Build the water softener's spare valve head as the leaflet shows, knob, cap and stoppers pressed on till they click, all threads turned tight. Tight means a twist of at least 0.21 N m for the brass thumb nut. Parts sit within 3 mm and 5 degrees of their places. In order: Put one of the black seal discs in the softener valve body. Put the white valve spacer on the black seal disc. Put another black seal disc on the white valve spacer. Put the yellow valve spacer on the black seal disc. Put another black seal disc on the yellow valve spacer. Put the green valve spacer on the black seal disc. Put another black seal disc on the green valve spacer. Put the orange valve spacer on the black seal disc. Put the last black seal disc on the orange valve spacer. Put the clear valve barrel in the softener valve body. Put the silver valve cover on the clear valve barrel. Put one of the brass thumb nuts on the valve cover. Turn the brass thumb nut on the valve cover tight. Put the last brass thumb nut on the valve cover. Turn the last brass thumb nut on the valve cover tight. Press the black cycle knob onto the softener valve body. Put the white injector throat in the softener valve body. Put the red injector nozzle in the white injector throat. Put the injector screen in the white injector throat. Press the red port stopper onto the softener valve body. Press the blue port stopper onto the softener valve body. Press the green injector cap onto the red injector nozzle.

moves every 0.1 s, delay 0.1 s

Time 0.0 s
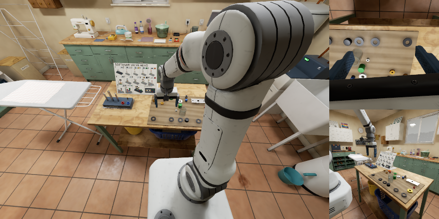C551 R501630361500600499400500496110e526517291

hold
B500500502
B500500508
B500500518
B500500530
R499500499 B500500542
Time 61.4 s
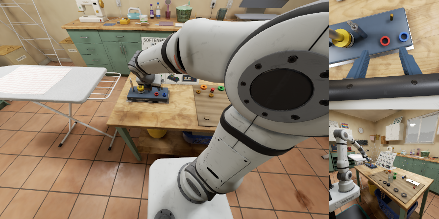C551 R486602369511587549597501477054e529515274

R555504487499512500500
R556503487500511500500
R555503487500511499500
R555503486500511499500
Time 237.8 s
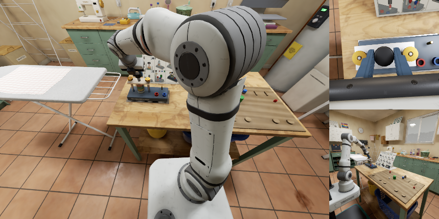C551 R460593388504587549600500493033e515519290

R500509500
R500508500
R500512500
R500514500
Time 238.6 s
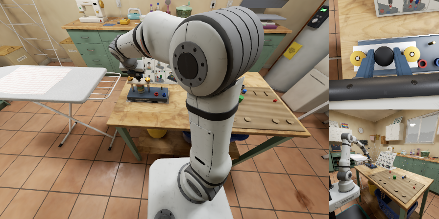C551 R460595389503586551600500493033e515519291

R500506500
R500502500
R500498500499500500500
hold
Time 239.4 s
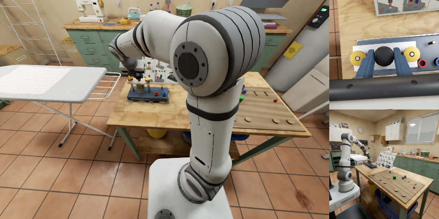C551 R460594388503587550600500493035e515519290

R500500499
R500496496
R499487488
R504479481500501500500
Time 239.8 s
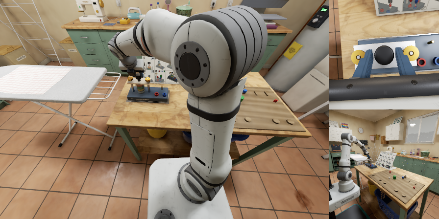C551 R460593387504587549600500493040e516519290

R514476476500503500500
R529484478500506500500
R543498486500509500500
R552509493500511500500
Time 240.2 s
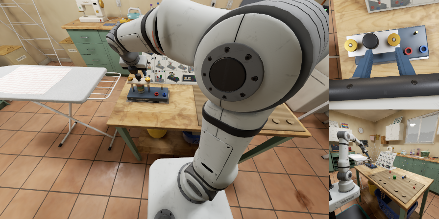C551 R469585378506587549599500486040e522516281

R554512495500511500500
R554511494500511499500
R554511495500513499500
R555512495499513499500
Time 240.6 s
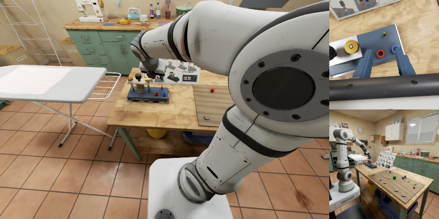C551 R492590376515587548595500470040e530514273

R555512494499513500500
R554512494500512500500
R554511495500512499500
R555511495500512499500
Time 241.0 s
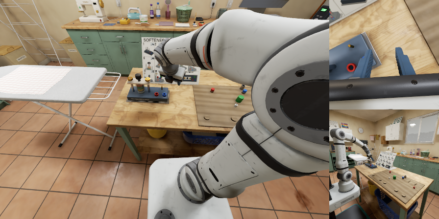C551 R515595373523587544588501453040e534514267

R555512495500512499500
R554512494500512499500
R554511494500512499500
R555511494500512499500
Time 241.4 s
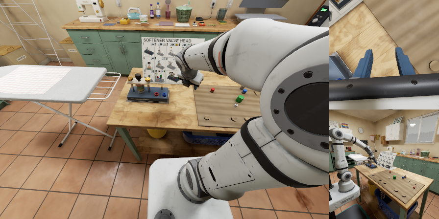C551 R539600371530587539579500438040e535514264

R555511494500512500500
R554512494500512500500
R554512494500512499500
R554511495500513499500
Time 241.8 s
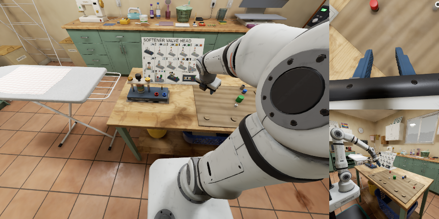C551 R562605368536587533566501425040e534514265

R555511495500514499500
R555511494500514499500
R554512494500512499500
R553512494500510499500
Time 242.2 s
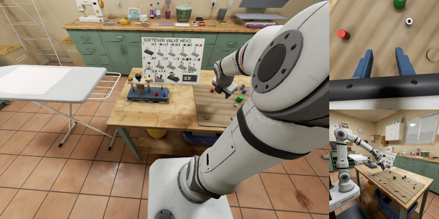C551 R585610366542587525550500414040e536514272

R552511495500510499500
R545509496500509499500
R534507497500507499500
R521504498500504499500
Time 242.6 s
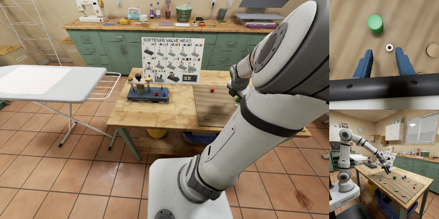C551 R605615363545587519538500408040e541516281

R509502499
hold
hold
hold
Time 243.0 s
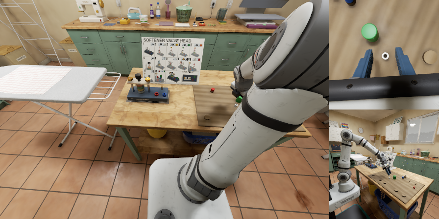C551 R609616363546587518536500407040e544516284

R500508500500500500486
R500516500
R501523500
R500526499
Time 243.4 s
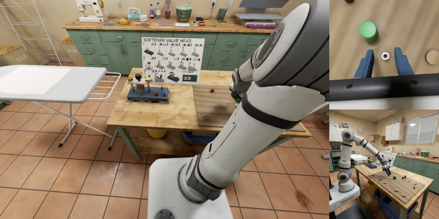C551 R609620363547587518536500407032e544516285

R500523500
R500517500
R500509500
hold
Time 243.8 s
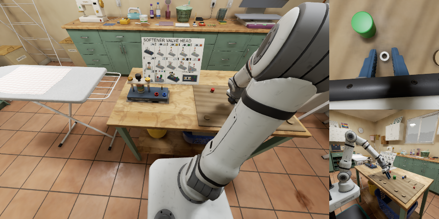C551 R609629363547587518536500407026e547518290

hold
R500500500500500500474
hold
hold
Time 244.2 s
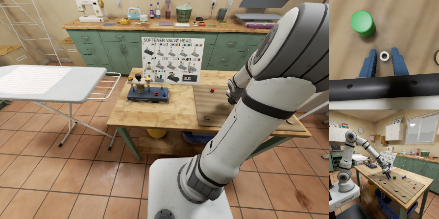C551 R609629363547587518536500407026e548518291

hold
hold
hold
R500498500
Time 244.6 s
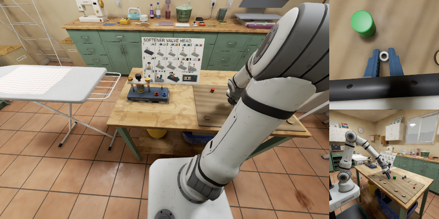C551 R609629363547587518536500407015e548518291

R498488500
R494478501500499500500
R481478504500493500500
R467485509500487500500
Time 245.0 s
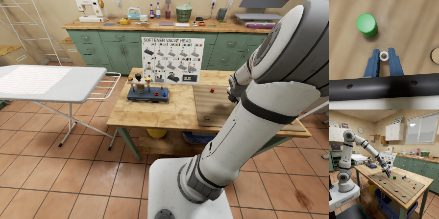C551 R607623363546587519538500407015e546517288

R454490512500484500500
R448493513500482501500
R448494512500481501500
R450494511500481501500
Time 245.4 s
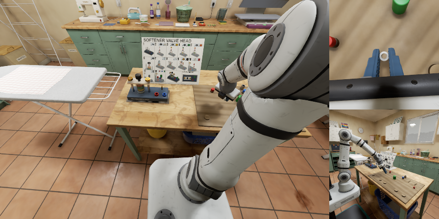C551 R587619368541587529559500419015e539515280

R450494512500482501500
R449495512500481500500
R448495512500481500500
R447494512500481501500
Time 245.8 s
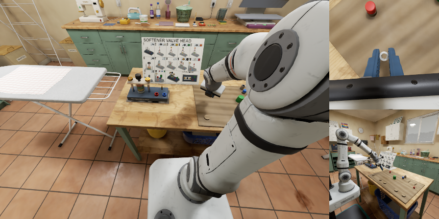C551 R566617373531586539579499438015e536515274

R447494512500480501500
R447494512500480501500
R446494512500481501500
R447494512500481501500
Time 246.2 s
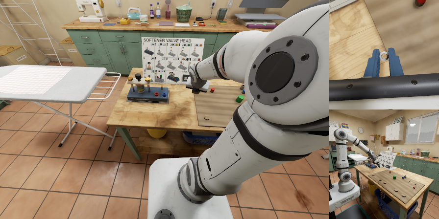C551 R543614378519587546593499463015e534514272

R449495511500481501500
R450494511500481501500
R449494511500481500500
R448494511500481500500
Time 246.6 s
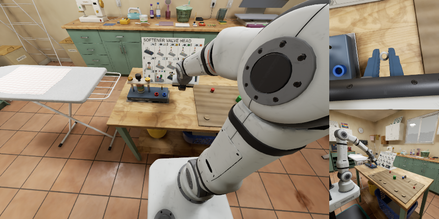C551 R521611382505587549600500490015e533514274

R447495510500482501500
R449495510500483501500
R460495508500486501500
R474497506500490501500
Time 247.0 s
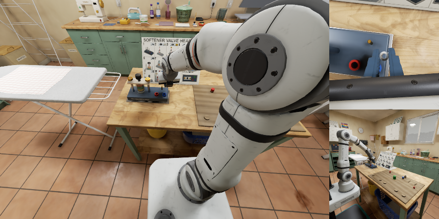C551 R500609386493587549599499516015e531515279

R486498503
R494499502500498500500
R498500500
R500500500
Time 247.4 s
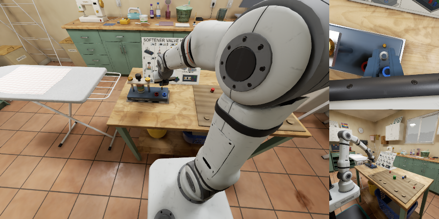C551 R494608387489587548597500523015e529515281

hold
hold
hold
R499504508
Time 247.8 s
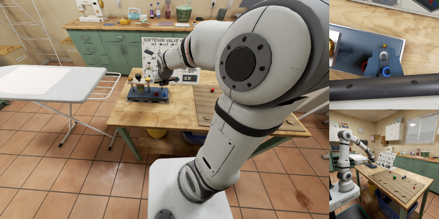C551 R494608387489587548597500523015e529515281

R497509516
R497513515
R498513509
R499511503
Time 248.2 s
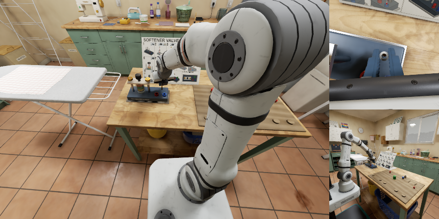C551 R493612392489587548597500523015e527517287

R500510501
R500511500
R500515500
R500514500
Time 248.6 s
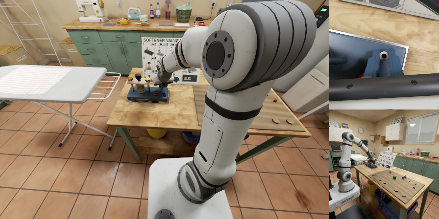C551 R493617393489587548597500522015e526517290

R500511500
R500507500
hold
hold
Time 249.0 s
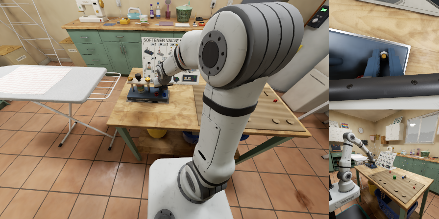C551 R493621393489587549597500522015e525518293

R500501500500500500511
hold
hold
hold
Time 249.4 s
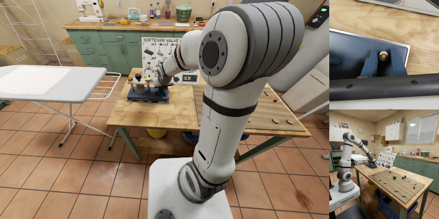C551 R493621393489587549597500522025e525518292

R500496496
R502487488
R509477481500501500500
R520473478500504500500
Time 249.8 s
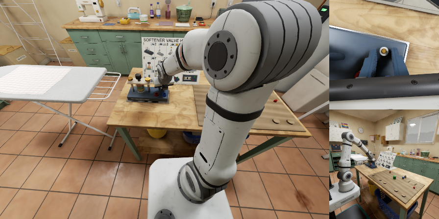C551 R494617390489587549597500522026e527517289

R535479482499508500500
R548490489499511500500
R555499496500513500500
R557502498500513500500
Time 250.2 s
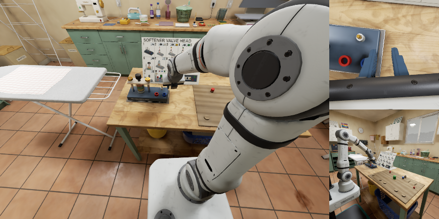C551 R511610383495587549600500510026e532515276

R557502498500515499500
R557502498500517499500
R557502498500518499500
R559501497500517499500
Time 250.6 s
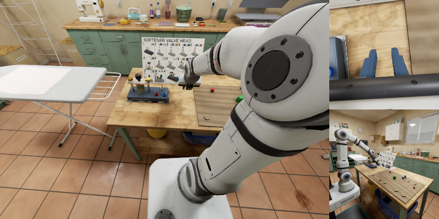C551 R535611382506587549599500487026e534514273

R560501497500516500500
R560502497500516500500
R560502498500516499500
R559502497500516499500
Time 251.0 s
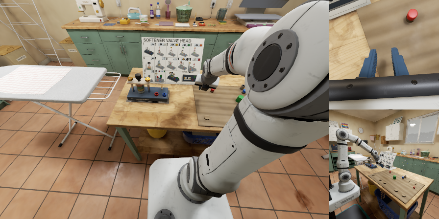C551 R560612381517587546593501464026e535515274

R560502497500516499500
R560501497500516499500
R560502497500516499500
R559502497500517499500
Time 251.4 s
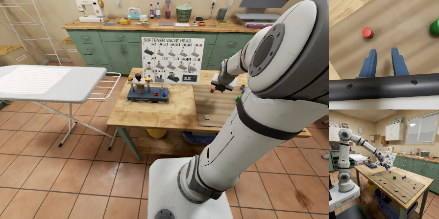C551 R585613380527587541583501444026e539515280

R559502496500517499500
R559502496500516499500
R559502496500516499500
R559502496500516500500
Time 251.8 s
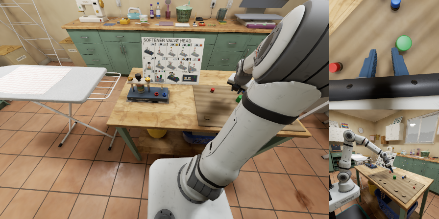C551 R610614378537587533567500426026e546517288

R559502496500516499500
R559502496500516499500
R557502496500517499500
R555502496500518499500
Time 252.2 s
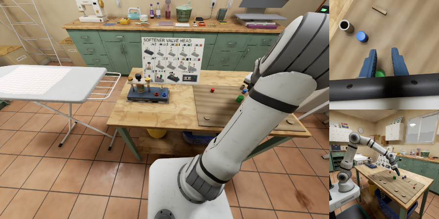C551 R634614377543587524548500412026e557521296

R553502496500517499500
R554502496500515500500
R555502496500513500500
R555502496500513499500
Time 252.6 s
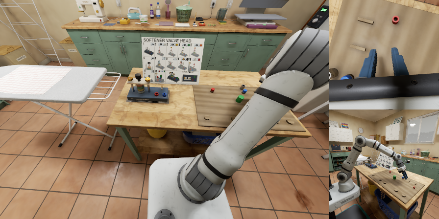C551 R657615375547587513526500403026e569528304

R548502496500511499500
R536502497500509499500
R522501498500506499500
hold
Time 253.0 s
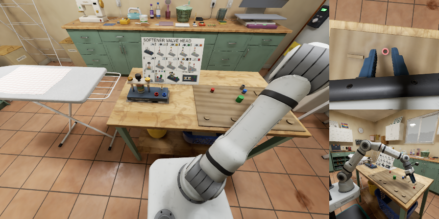C551 R675616374549587505511500401026e581537310

R502499500
hold
hold
R500508501
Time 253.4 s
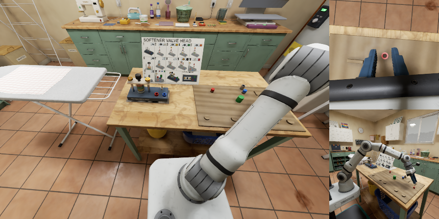C551 R677616373550587505510500400026e582538310

R500517501
R501524500
R501525500
R500522500
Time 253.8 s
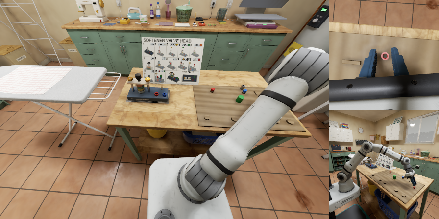C551 R677623374550587505510500400026e584540312

R500517500
R500509500
hold
hold
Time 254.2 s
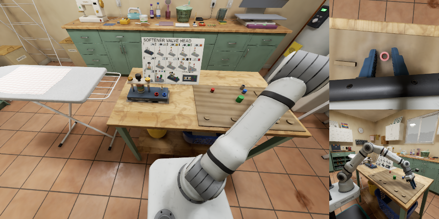C551 R677629374550587505510500400026e585542313

R500501500500500501474
hold
R500501499499500500500
hold
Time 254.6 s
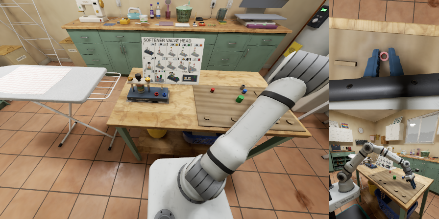C551 R677629374549587505510500400015e586542313

hold
hold
R499494500
R498483500
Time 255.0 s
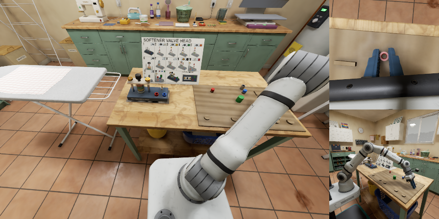C551 R677629374549587505510500400014e586542313

R488475501500497500500
R471475503500492500500
R456479504500489500500
R449484505500488500500
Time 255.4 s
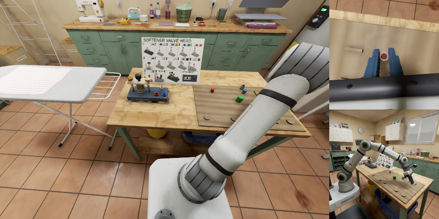C551 R669620374549587508517500401014e580536310

R448489505500487501500
R448492506500486501500
R448494505500485501500
R446496505500484501500
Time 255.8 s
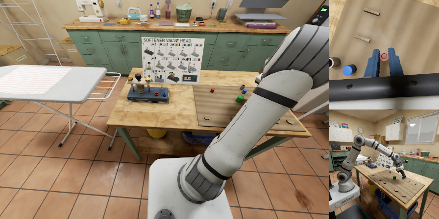C551 R649616376547587517534500406014e566526303

R444497506500483500500
R443497506500484500500
R444498506500485501500
R444498505500485501500
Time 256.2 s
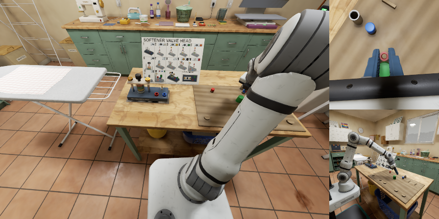C551 R622614379541586528557499418014e554520295

R443498506500484501500
R443497506500484501500
R444498506500485501500
R443498505500485501500
